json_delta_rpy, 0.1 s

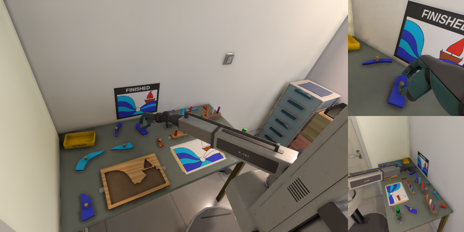R 649 559 57, 2 43 -90, 86 45 23, 29, tips 15 26 122, 24 70 123, 6 70 122, -8 31 78, -18 32 70. Base. Camera -215 612 851, 75 -22 -62, -18 -97 14

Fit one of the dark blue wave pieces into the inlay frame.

{"arm": {"position": {"x": 2.6, "y": 1.4, "z": -4.5}, "rotation": {"roll": -0.1, "pitch": -0.5, "yaw": -0.5}, "grip": 0.31, "thumb": {"thumb_x": -0.1, "thumb_y": 1.5, "thumb_z": 0.0}, "index": {"index_x": 0.0, "index_y": -1.7, "index_z": 0.0}}}
